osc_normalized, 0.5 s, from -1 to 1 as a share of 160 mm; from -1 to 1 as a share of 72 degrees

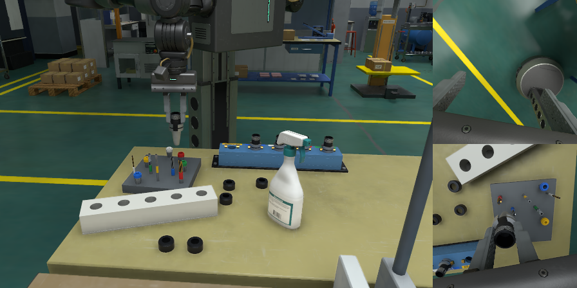R 375 -496 213, 0 -1 -100, -61 -79 1, 27. L 376 509 441, 0 0 -100, 0 -100 0, 110. Base. Camera 1114 -931 503, -73 56 -39, 61 79 0

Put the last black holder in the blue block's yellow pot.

[-0.086, 0.734, -0.108, 0.001, 0.001, 0.526, 0.70, 0.000, 0.000, 0.000, 0.000, 0.000, 0.000, -1.00, 0.000, 0.000, 0.000]
